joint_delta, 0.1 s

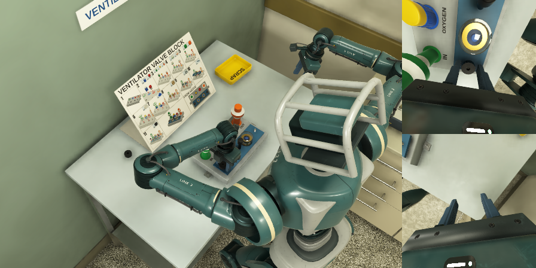R joints 100 79 -98 100 -79 80 -40, 439 -399 151, 13 21 -97, 86 -50 0, 53. L joints 89 30 -101 123 -97 81 -164, 331 73 64, 0 1 -100, -98 -22 0, 37. Torso joints 408. Base. Camera -213 564 1299, 47 -33 -82, -59 -81 -1

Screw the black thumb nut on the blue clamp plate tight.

L499503501500501499505500 B500500500
